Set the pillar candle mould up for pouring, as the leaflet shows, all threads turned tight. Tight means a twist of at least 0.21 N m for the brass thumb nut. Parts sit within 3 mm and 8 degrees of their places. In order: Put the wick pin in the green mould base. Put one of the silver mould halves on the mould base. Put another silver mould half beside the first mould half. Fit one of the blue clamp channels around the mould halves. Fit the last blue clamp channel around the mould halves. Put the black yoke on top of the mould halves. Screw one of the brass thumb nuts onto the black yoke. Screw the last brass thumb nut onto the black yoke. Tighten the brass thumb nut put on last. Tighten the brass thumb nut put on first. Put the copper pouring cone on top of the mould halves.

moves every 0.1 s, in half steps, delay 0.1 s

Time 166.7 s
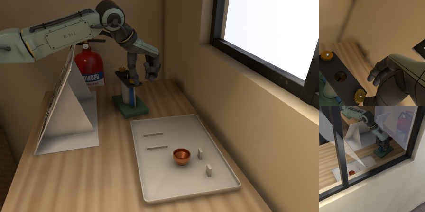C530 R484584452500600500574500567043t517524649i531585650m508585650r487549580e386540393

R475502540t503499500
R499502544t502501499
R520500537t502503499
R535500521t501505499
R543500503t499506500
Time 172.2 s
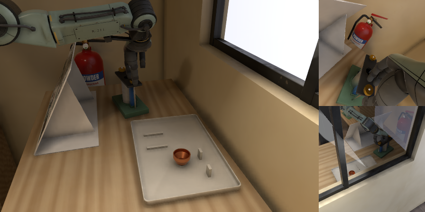C530 R479582451500600500470500595039t519527649i531585650m508585650r487549580e413518396

R500502500500464500500
R498506501500480500500
R498510501
hold
hold
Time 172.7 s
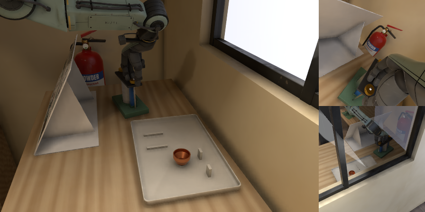C530 R479584451500600500450500587039t519527649i531585650m508585650r487549580e419510399

hold
Rt500501500m500499500
Rt500505500i500496500m500495500
Rt500505500
Rt500505500i500496500m500495500
Rt500505500i500496500m500495500
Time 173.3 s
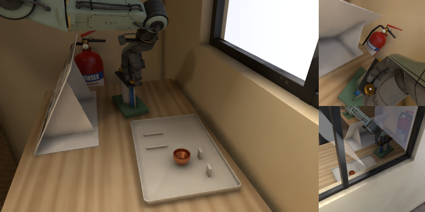C530 R479584451500600500450500587030t520532649i531582650m508580650r487549580e419510399

Rt500504500i500496500m500495500
Rt500504500i500496500m500495500
Rt500499500i500496500m500495500
R500500500i500496500m500498500
Ri500495500m500500499
Rt501513497i499496499m500494498r500500499
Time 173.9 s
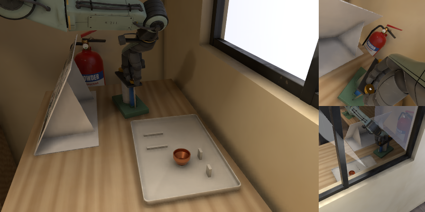C530 R479584452500600500450500587023t520533649i531575650m508575650r487549580e419510399

Rt502527492i498490496m500488495r500500496
R501500498500502500500t503533488i497486494m499485493
R500500500500514500500t502526491i498488495m499488494r500500496
R500500500498530499500i498488496r500500497
R498500499500540500500t503527491i498486496m500488495r500500497
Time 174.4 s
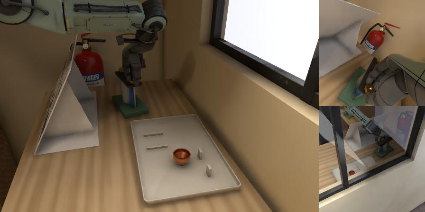C530 R479584451500600499461500592018t519537648i531575649m507573649r487549575e415516397

R498500499501548498500t504528489i498486495m500487494r500500497
R500500500500556500500t504526491i498488496m500488495r500501497
R500500500500542500500t505528490i497487496m500486494r500501497
R500498500501518498500t506526491i497489496m500487494r500501497
Rt506525491r500501497
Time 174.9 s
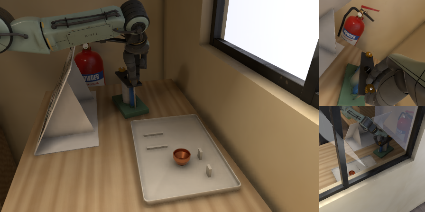C530 R479584451500600500498500600018t518537648i531574649m508573650r487550570e403529393

Rt506528490i498487496m499486494r500501498
Rt506533487i498485494m499484492r500502498
R500500500500520500500t507535486i497483494m499482492
R500500500500548500500
R500500500500564500500m500483492
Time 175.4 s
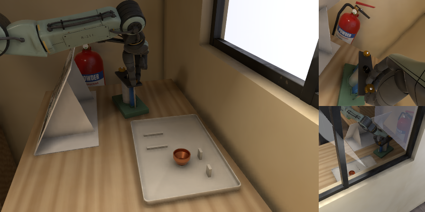C530 R479584451500600500515500599017t518537648i531574649m507572649r486552567e398533392

R500500500500568500500
R500500500501548498500t506533487i498485495m500484493
Rt507535485i497483494m499483492
R500500500500504500500i497484494
hold
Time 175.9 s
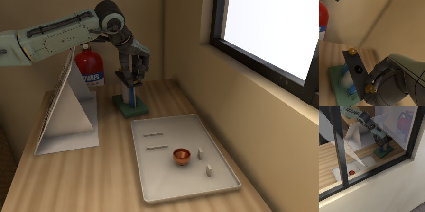C530 R478584451500600500548500588017t518538648i531574649m507573650r486552567e389539391

hold
R500500500500528500500
R500500500500556500500
R500500500498564499500
R499500502498562499500
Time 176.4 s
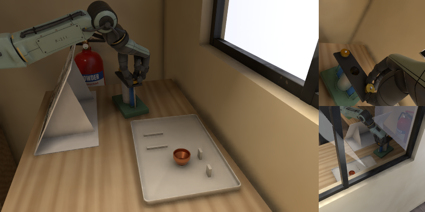C530 R478584451500600500573500568015t515539647i532574649m507572649r486552567e383542391

R499498502501544498500t513534486i496483494
hold
hold
R500500500498528499500
R499500502498556501500t515534486
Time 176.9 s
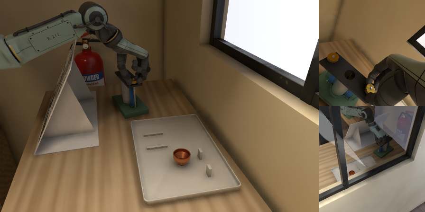C530 R479584451501600500589499546015t514539647i531575650m507571649r486552567e379544393

R499498504500544500500
R496498505500518500500t516534486i497481493m500488494
hold
hold
R498492506t511523492i497487495m500494497
R498484508t503505499i499497499m500498499
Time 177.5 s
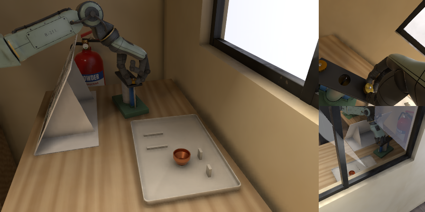C530 R479584450500600500596500527012t514539647i532575650m507567647r486552567e378544394

R498474508t500499500i499500500m500501500
R498468506i499500500
R496472505t500499500i500501500m500500499
R498482501t501496500i500503500m500505500r500499503
R500490500t503493501i500507500m501510502r500498506
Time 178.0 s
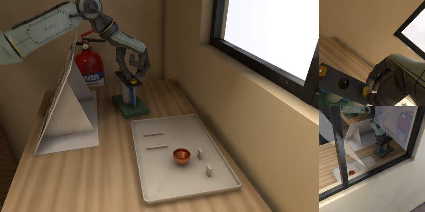C530 R478578452501600500596499527015t514538647i531576650m507569647r486552567e379543396

R501496498t504491501i500509500m501513502r500499506
R501498498t504493501m501511502r500499507
Ri500503500r500499506
Rt501498500r500498505
hold
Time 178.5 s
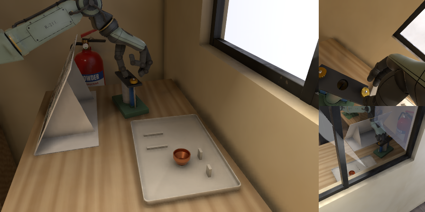C530 R478577451500600500596500527037t519528649i531585650m508584650r487550577e380543396

R500500500500496500500r500499502
R500504500500474500500
R500508500500448500500
R501508498500436500500
R501504498502434501500
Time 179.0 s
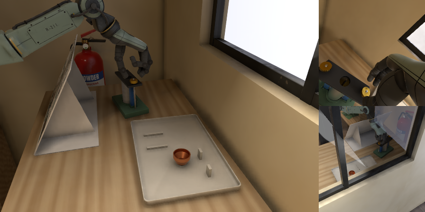C530 R478578451500600499586500552038t519528648i531585650m508584650r487548580e382542393

R502500499502434501500
R502498499500434500500
R500500500499432502500
R502500501501430502500
R502498499502426501500
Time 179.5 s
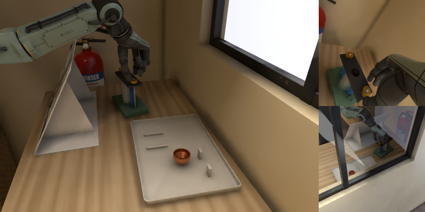C530 R478578451501600499537501593038t519528648i531585650m508584650r487548580e394536392

R502498501502424501500
R502498501501430502500
R500498500499438502500
R500498500499442502500
R499504502499456502500
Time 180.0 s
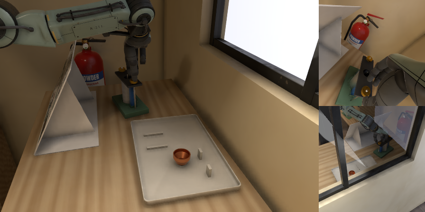C530 R479579451501600500472500596038t519528648i531585650m508584650r487548580e412519396

R500510500500472500500
R500518500500482500500
R500518500500488500500
R500516500500492500500
R500512500
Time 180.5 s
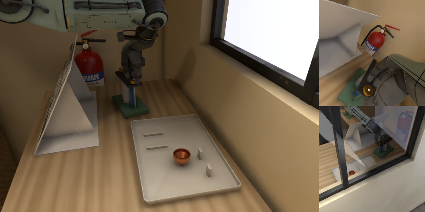C530 R479582451500600500451500587038t519528648i531585650m508584650r487548580e419510399

R500506500
hold
hold
Rt501502500i500498500m500497500
Rt501504500i500495500m500495500
Rt500504500m500495500
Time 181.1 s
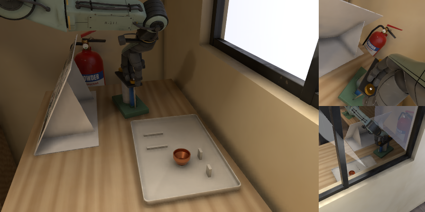C530 R479584451500600500450500587036t519529648i531584650m508583650r487548580e419510399

Rt500504500i500495500m500495500
Rt500503500i500495500m500495500
Rt500503500i500495500m500495500
Rt500503500i500495500m500495500
Rt500504500i500498500m500500499
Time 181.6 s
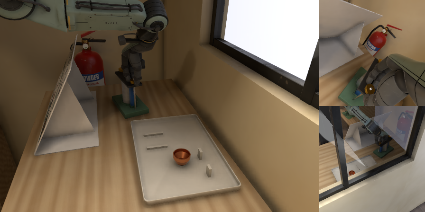C530 R479584451500600500450500587023t520534649i531577650m508576650r487548580e419510399

Rt500503499i499498499m500498498
Rt501517495i498492497m500491496r500501497
Rt503530489i498485495m499484494r500500496
Rt504535486i497482493m499482492
R500500500500506500500r500500497
R500500500500522500500i497482493r500500497
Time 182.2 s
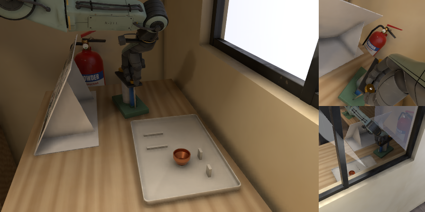C530 R479584451500600500451500587018t520537648i531575649m508573649r487548576e418511399

R500498500500536500500t503533487i498483494m499484493r500500497
R500498500500544500500t503526491i498486496m500487495r500501497
R500500500500552500500t504523492i498488496m500488495r500501497
R500500500501552498500t506525492m500487495r500501497
R501500498501532498500t508529489i497487495m499484493r500501497
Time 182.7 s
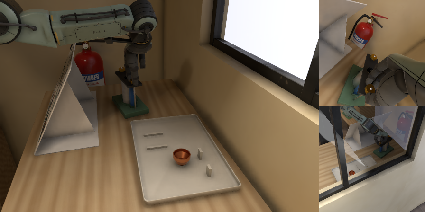C530 R478584451500600500488500599017t515537648i531573649m508574650r487549571e405528393

Rt510532488i497486495m499482492r500501497
Rt511534486i497485495m498481491r500501498
Rt512534486r500501499
R500500500500510500500
R500500500498538499500i496483493
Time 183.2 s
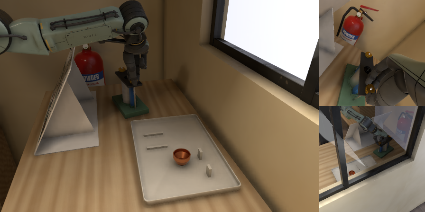C530 R479584451500600500498500600015t516538647i532573650m506572649r487551568e402530393

R498498499498552499500
R498498499500534500500
Rt515533487m501484493
hold
hold
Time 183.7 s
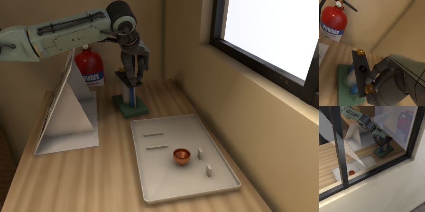C530 R479584451500600500524500597014t514539647i533573649m507572649r487551568e396535391

hold
R498500501498532499500t515533486i494481493
R498500501498558499500
R498498499501542498500
R496500501500516500500
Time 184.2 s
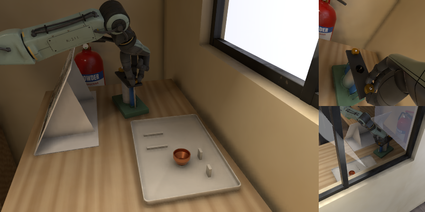C530 R479584451500600500547500588015t515539647i531575650m508571649r487551568e389539391

Rt517533486i496479492m499487494
hold
R493498502t514527491i497482494m500492496
R493492502t506511497i499493498m501497498
R493486502t500499500i501500500m501500500
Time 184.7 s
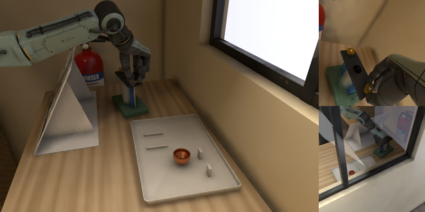C530 R479583451500600500550500587014t515538648i531575650m507569648r487551568e389539391

R495478503i500501500m500501500
R495470503
R496474501t501500500i499501500m500501500
R500482500t501497500i500503500m500504500r500499502
R502490499t503493501i500506500m500510501r500499506
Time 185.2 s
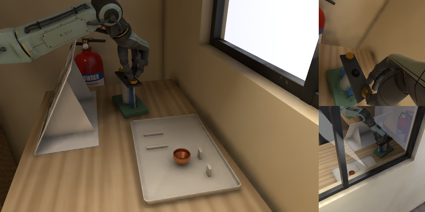C530 R478578451500600500550500586018t515537647i531577650m507571649r487551568e389539391

R502494501t503491501i500508500m501512501r500497508
R500496500t503493501m501510501r500498508
Rr500499506
hold
hold
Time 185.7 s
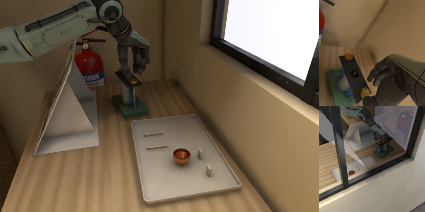C530 R478577451500600500550500586038t519528649i531585650m508584650r487548579e390539391

Rr500500501
Rt501500500
R500500500500488500500
R500506500500460500500
R500510500500436500500
